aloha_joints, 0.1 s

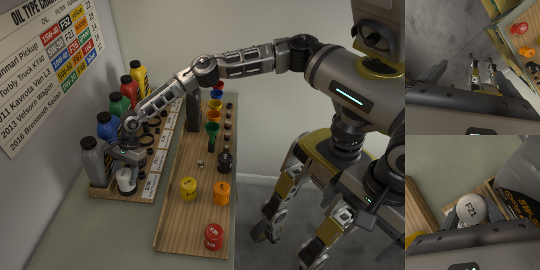R joints 76 35 -104 37 -60 47 -43, 642 -331 76, 37 26 -89, 56 -83 -1, 56. L joints 107 59 -82 124 -69 104 -112, 333 216 354, 0 0 -100, 0 -100 0, 110. Torso joints 481. Base. Camera 690 278 812, -36 -62 -69, -86 50 0
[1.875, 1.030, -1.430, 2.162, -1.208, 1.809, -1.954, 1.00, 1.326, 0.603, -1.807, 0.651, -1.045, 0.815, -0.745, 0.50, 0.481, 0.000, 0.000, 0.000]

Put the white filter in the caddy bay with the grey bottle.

[1.875, 1.031, -1.431, 2.164, -1.209, 1.808, -1.954, 1.00, 1.325, 0.606, -1.808, 0.658, -1.048, 0.807, -0.743, 0.41, 0.481, 0.000, 0.000, 0.000]
